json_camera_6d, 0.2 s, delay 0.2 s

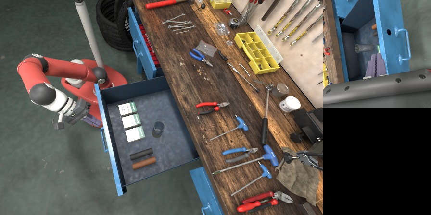R -279 68 696, 60 51 61, -79 52 34, 1. Camera 930, 12 -43 -90
{"arm": {"position": [-0.279, 0.068, 0.696], "rotation": [0.142, 0.685, -0.715, -0.786, 0.517, 0.339], "gripper": 0.001}}

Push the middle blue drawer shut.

{"arm": {"position": [-0.308, 0.098, 0.753], "rotation": [0.162, 0.783, -0.601, -0.684, 0.528, 0.504], "gripper": 0.000}}
